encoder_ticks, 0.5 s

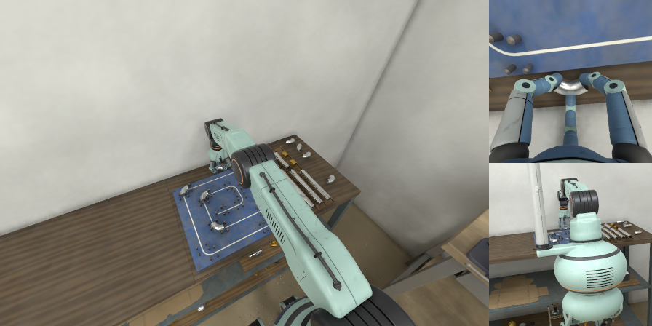R joints 1 70 34 0 64 -55, 700 -18 817, 7 0 -100, 59 80 4, 31, tips 0 -23 147, 21 12 148, -20 12 147. Torso joints 276. Base. Camera 45 173 1529, 63 -32 -71, -45 -89 0
2064,2849,2432,2050,2780,1421,31,0,-23,147,21,12,148,-20,12,147,276,0,0,2048

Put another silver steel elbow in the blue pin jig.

2064,2849,2431,2050,2780,1421,12,0,-13,144,9,5,143,-10,6,144,276,0,0,2048
